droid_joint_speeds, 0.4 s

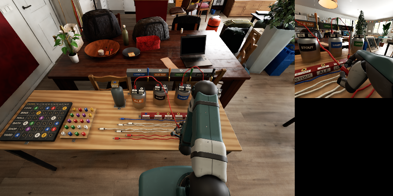R joints 12 72 132 -85 47, 482 -52 93, 59 33 -74, 65 -74 19, 2, tips 18 35 106, 19 58 107, 7 45 63. Torso joints 801. Base. Camera 18 172 949, 65 -1 -76, -1 -100 0

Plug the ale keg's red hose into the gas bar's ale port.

[-0.19, 0.13, -0.42, -0.08, 0.66, 1.00, 0.000, 0.000, 0.000, 0.000, 0.000, 0.000, 0.000, 0.000, 0.000, 0.000, 0.000, 0.000, 0.000]
